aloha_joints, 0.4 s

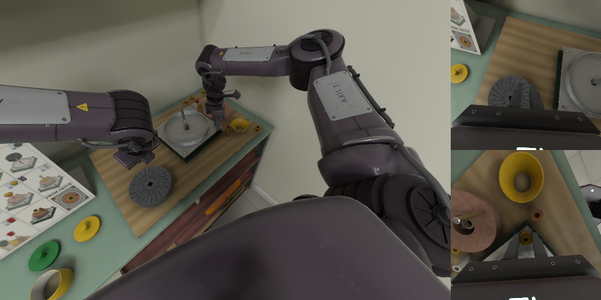R joints 102 27 -117 68 -74 18 52, 596 -214 938, 0 0 -100, -98 19 0, 26. L joints 127 13 -124 115 -72 -1 36, 487 106 1016, 44 25 -86, 50 -87 0, 15. Torso joints 740. Base. Head -25 54. Camera 123 -32 1440, 52 -25 -82, -43 -90 0
[2.225, 0.224, -2.156, 2.016, -1.254, -0.021, 0.621, 0.13, 1.783, 0.468, -2.039, 1.191, -1.290, 0.307, 0.914, 0.24, 0.740, 0.000, 0.000, 0.000, -0.441, 0.951]

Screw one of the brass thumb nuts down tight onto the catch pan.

[2.225, 0.224, -2.156, 2.016, -1.253, -0.021, 0.621, 0.13, 1.789, 0.466, -2.050, 1.195, -1.283, 0.316, 1.790, 0.00, 0.740, 0.000, 0.000, 0.000, -0.441, 0.951]
